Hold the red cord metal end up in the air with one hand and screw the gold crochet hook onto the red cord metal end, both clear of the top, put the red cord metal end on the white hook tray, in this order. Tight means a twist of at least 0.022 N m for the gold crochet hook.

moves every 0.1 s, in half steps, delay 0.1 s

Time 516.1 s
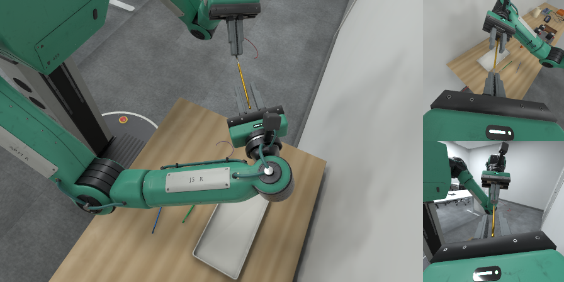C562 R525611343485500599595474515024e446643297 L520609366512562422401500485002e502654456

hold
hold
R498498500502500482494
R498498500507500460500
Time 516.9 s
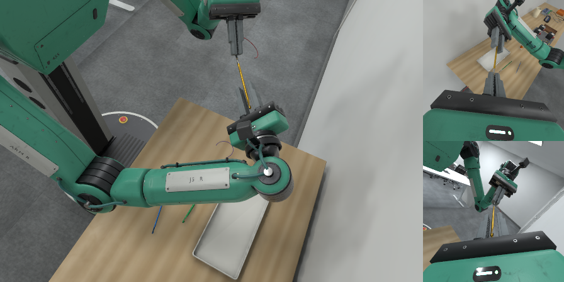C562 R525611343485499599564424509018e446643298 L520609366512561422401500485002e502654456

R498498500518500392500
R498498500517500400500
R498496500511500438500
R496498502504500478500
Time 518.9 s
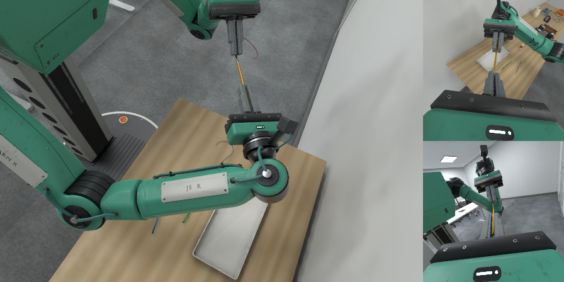C562 R525612343486497599596522514005e443639289 L520609366511562422401500485002e502654456

R496500500482494608500
R496498502482496608500
R496498502480496610500
R496498502480496610500
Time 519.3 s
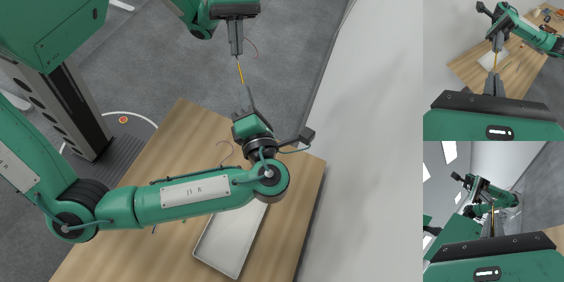C562 R525612343486497599548587510005e442635282 L520609366511562422401500485002e502654456

R496500500480496610500
R496498500480496608500
R498500502480496608500
R498500502480496610500
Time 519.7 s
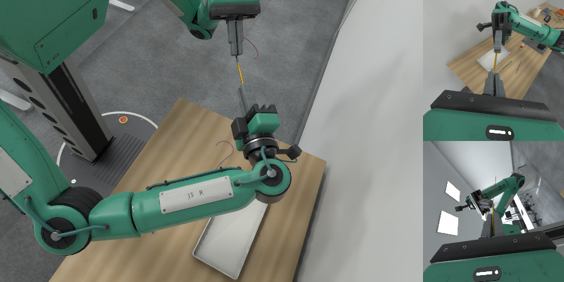C562 R525611343485496599468595499005e441628276 L520609366511562422401500485002e502654456

R496500502478496610500
R496500502478496608500
R496500502478496608500
R496500502478494610500
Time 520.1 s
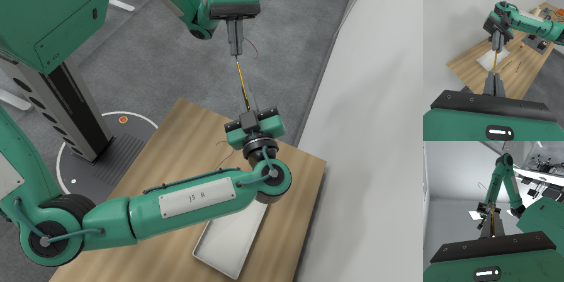C562 R525612343486496599409540489005e441621271 L520609366511562422401500485002e502654456

R496500502480494610500
R496500502480494608500
R494498500480494608500
R496498500480494608500
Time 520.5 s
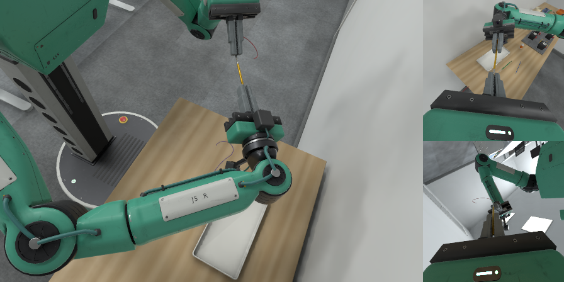C562 R525612343486496599410458486005e442613267 L520609366511562422401500485002e502654456

R496498500482494602500
R498498502489496564500
hold
R496498502498500502500
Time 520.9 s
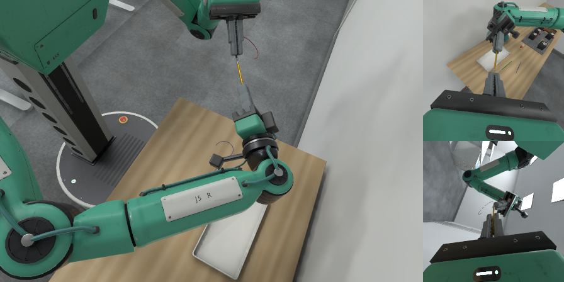C562 R525612343485496599449414489005e443606265 L520609366511561422401500485002e502654456

R496498500
R496498500500500492511
R498498502507502456500
R498498502513502416500
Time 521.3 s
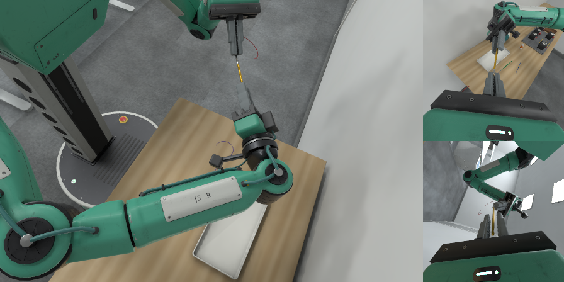C562 R524612343485497599444418489016e443606265 L520609366511561422401500485002e502654456

R498498500518502396500
R498498500520504392500
R498498502520504392500
R498498502518504390500
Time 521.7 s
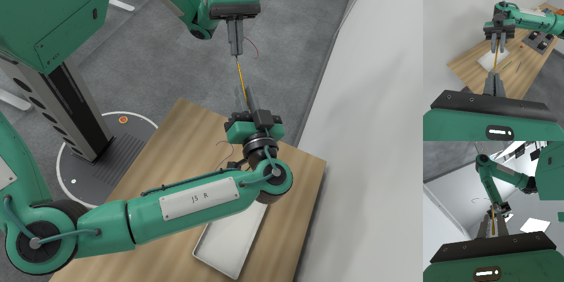C562 R525612343486497599403481485016e442613267 L520609366512562422401500485002e502654456

R498498500518504390500
R496498500520502390500
R498498502520502390500
R498498502518504390500
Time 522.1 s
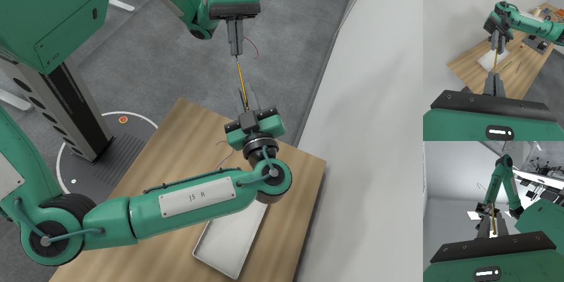C562 R524612343485497599421560490016e441622272 L520609366512562422401500485002e502654456

R498498500518504390500
R496496500520504390500
R498498502520504392500
R498498502520502392500
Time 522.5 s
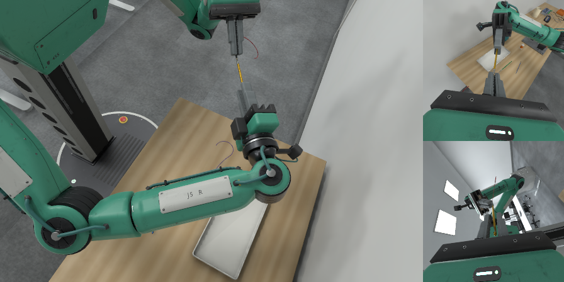C562 R524612343486497599491600502016e441629277 L520609366512562422401500485002e502654456

R498498500518502390500
R498498500518504390500
R498496502520504390500
R496498502520502390500
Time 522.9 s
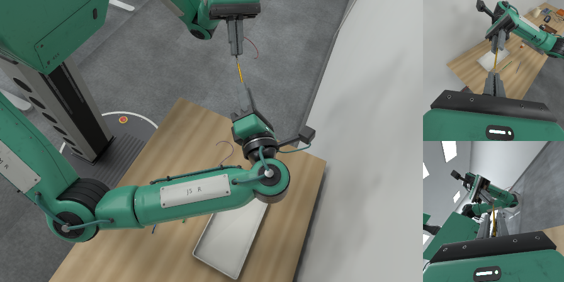C562 R525612343486497599567573512016e442635283 L520609366512561422401500485002e502654456

R498498500518502390500
R498498500518502390500
R498496500520504390500
R496498502520502392500
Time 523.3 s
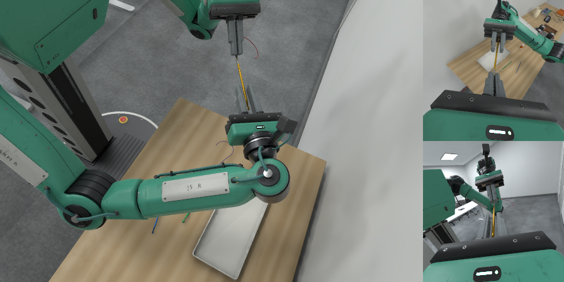C562 R525612343485497599599499515016e443639289 L520609366512561422401500485002e502654456

R496498500518502390500
R498498500518504390500
R498498500518504390500
R498498502518502390500
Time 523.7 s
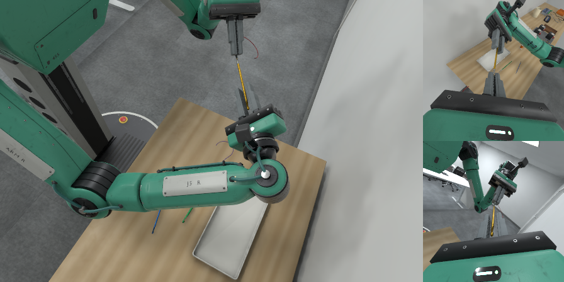C562 R525612343486497599566425507016e444643295 L520609366512561422401500485002e502654456

R498498500518502390500
R498498500518502398500
R496498500511502436500
hold
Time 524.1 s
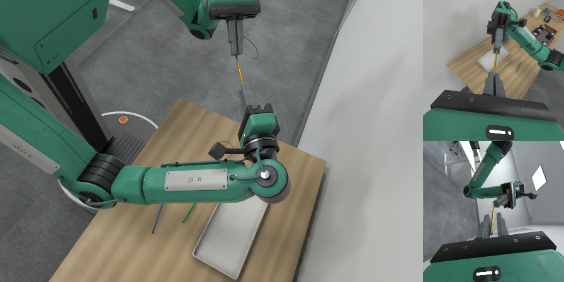C562 R525612343486497599496400496016e446645301 L520609366512561422401500485002e502654456

hold
hold
R498498500493498542491
R498498500485496586500
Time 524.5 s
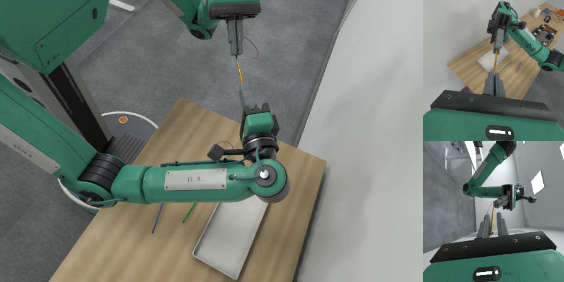C562 R524612343486497599496400496016e446645301 L520609366512561422401500485002e502654456

R498498500482496606500
R496500500480498608497
R496500500480498608500
R496500500480496610500
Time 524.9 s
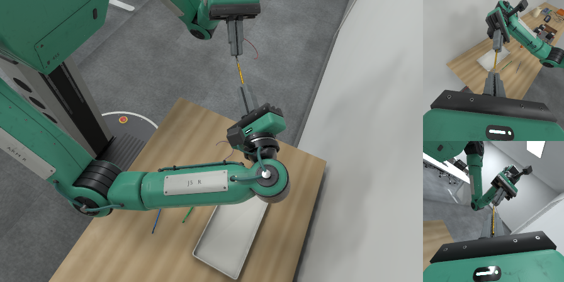C562 R525611343486497599568427507004e445643296 L520610366511562422401500485002e502654456

R496500502480496610509e500484478
R496500502478496610500
R496500502480494610500
R496500500480494608500
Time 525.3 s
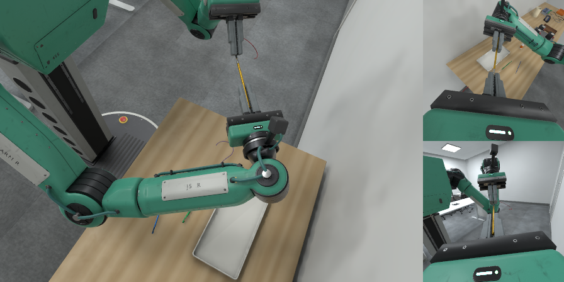C562 R525611343486497599599502514005e443640291 L520609366511562422401500485002e502654456

R496498500480496608500
R496498500482496610500
R496498500482496610500
R496498502480496610500
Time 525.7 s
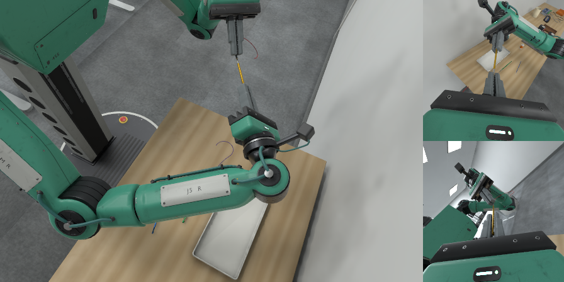C562 R525612343486497599565575512005e442636284 L520609366511561422401500485002e502654456

R496498502480496608500
R498498502480496608500
R498498500480496610500
R498500502480498610500
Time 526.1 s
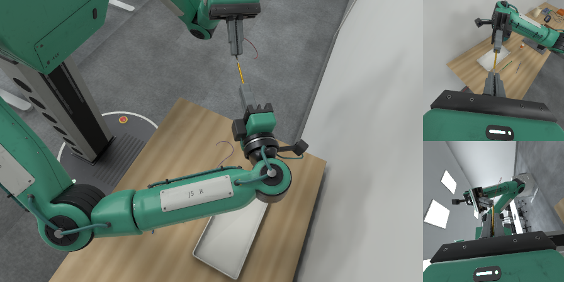C562 R525611343485496599488599502005e442630278 L520609366512562422401500485002e502654456

R496500502480498608500
R496500502478496608500
R496500502478494610500
R498500502480494610500
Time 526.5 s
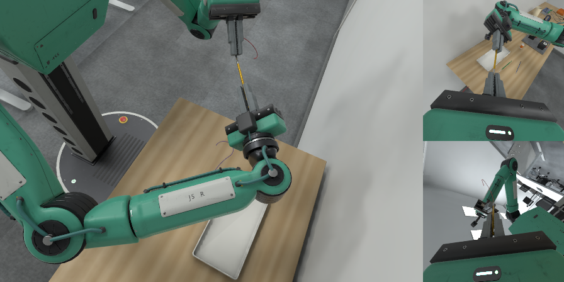C562 R525611343486496599419558491005e441623273 L520609366511562422401500485002e502654456

R496500500480496608500
R496500500480494608500
R496498500480494610500
R496498502480494610500
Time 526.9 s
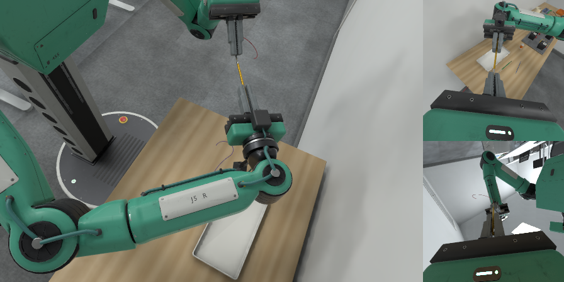C562 R525612343486496599403478486005e442615268 L520609366511562422401500485002e502654456

R496498502480494608500
R498498502483496600500
R498498500489498564500
hold
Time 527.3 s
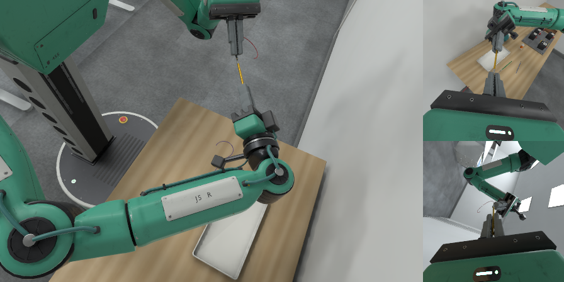C562 R525611343486497599446417489005e443607265 L520609366512561422401500485002e502654456

hold
hold
R498498502507502456511
R498498502513502412500
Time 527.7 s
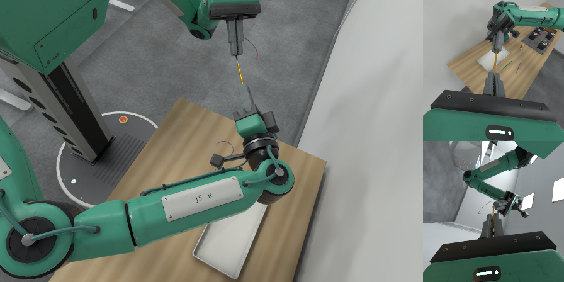C562 R525611343486497599446416489006e443606265 L520609366512561422401500485002e502654456

R496498502518502394500
R498498500520504392500
R498498500520504392500
R496498502518504390500
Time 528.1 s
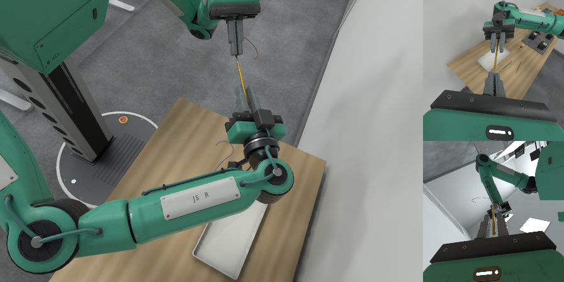C562 R525612343485497599403481485016e442613268 L520609366512561422401500485002e502654456

R496498502518504390500
R498498500520504390500
R498498500520504390500
R498498502518504390500
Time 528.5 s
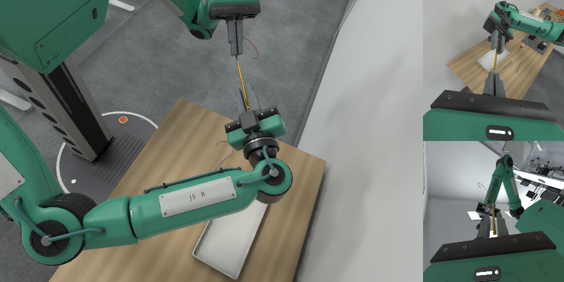C562 R525612343486497599421560490016e441622272 L520609366512562422401500485002e502654456

R498498502518504390500
R496498502518502390500
R496498500520502392500
R498496500520502392500
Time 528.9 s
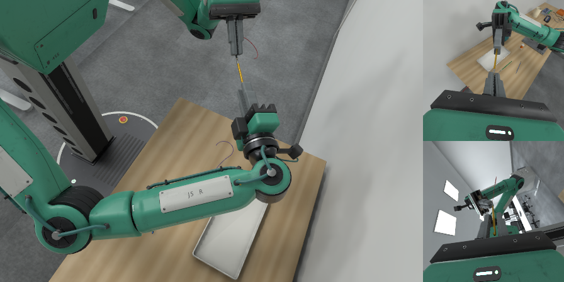C562 R525612343485497599491600501016e442629277 L520609366512562422401500485002e502654456

R498498500520504390500
R498498502518504390500
R498498502518504390500
R496496502518502390500
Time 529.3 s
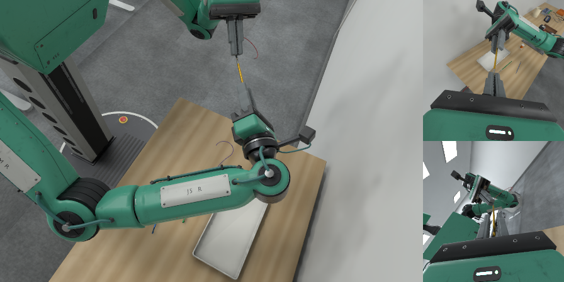C562 R525612343486497599567573511016e442635283 L520609366512562422401500485002e502654456

R496498500520502390500
R498498500520502390500
R498498500518504390500
R496498502518504390500
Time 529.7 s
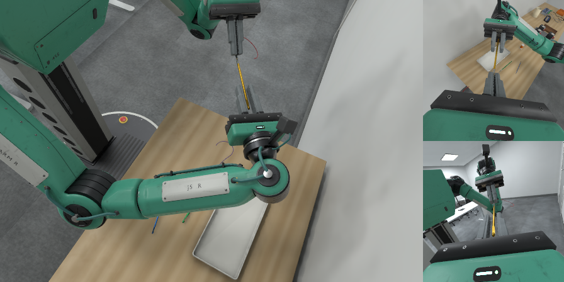C562 R525612343486497599599499514016e443639289 L520609366512562422401500485002e502654456

R496498500518502390500
R498498500518502392500
R498498500520502392500
R498498502518502390500
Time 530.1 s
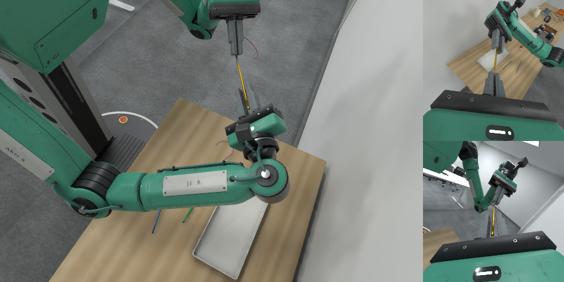C562 R525612343486497599566425507016e444643295 L520609366512561422401500485002e502654456

R498498500518502390500
R496498500518502398500
R496498500511502436500
hold
